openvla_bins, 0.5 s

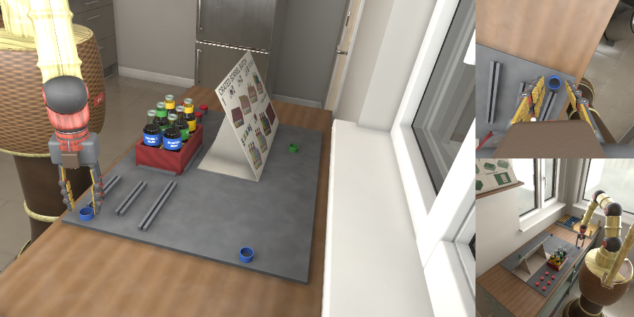R -367 104 880, -9 84 53, -99 0 -16, 48. Base. Camera 649, 9 -84 -53

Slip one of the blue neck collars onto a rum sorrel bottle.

128 141 138 128 128 128 49 128 128 128
